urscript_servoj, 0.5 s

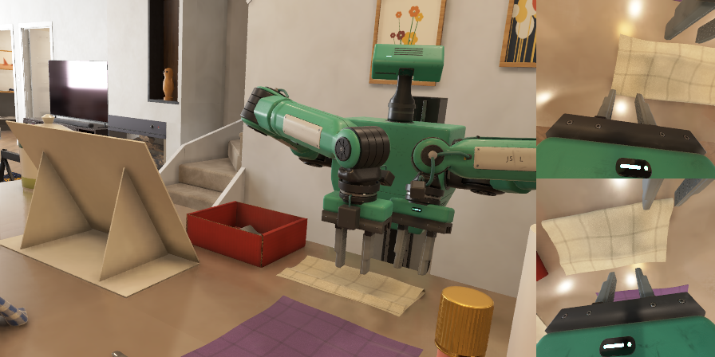R joints 108 -6 -106 62 -63 85 62, 621 135 988, -4 0 -100, -3 100 0, 36. L joints 109 51 -101 124 90 -83 69, 511 206 971, 22 0 -98, -6 -100 -1, 36. Torso joints 551. Base. Camera 1329 427 1286, -81 -55 -20, -57 82 6
servoj([1.8932, -0.0995, -1.8474, 1.0888, -1.1057, 1.4753, 1.0860]) # right
rq_move(172) # right
servoj([1.8960, 0.8881, -1.7591, 2.1597, 1.5639, -1.4469, 1.2088]) # left
rq_move(171) # left
set_torso([0.551])
set_base([0.000, 0.000, 0.0000])

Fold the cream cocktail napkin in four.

servoj([1.8716, -0.1913, -1.8468, 0.9994, -1.1030, 1.4733, 1.1296]) # right
servoj([1.8923, 0.8796, -1.7727, 2.1570, 1.5462, -1.4355, 1.2600]) # left
set_base([0.000, 0.000, 0.0006])
